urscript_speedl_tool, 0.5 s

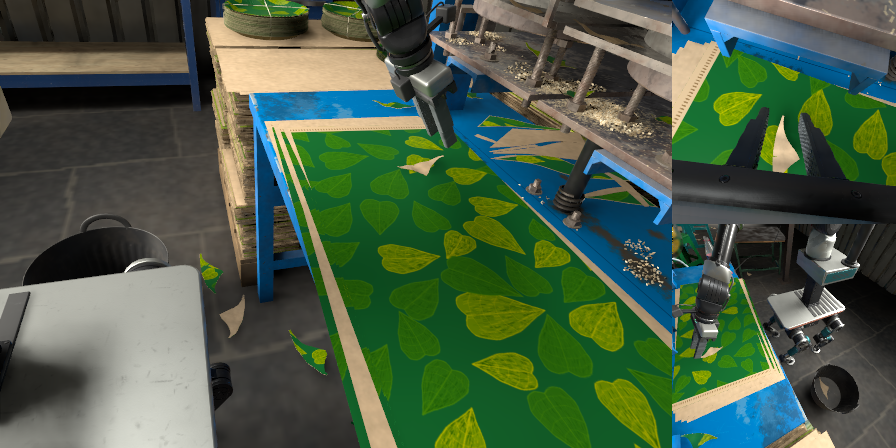R 230 343 758, 51 83 25, 44 0 -90, 40. Camera 1122, 5 60 80, 100 -9 0

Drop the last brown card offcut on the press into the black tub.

speedl(in_tool([-0.023, -0.001, 0.066, 0.01, 0.00, -0.02]), a=5)
rq_move(175)
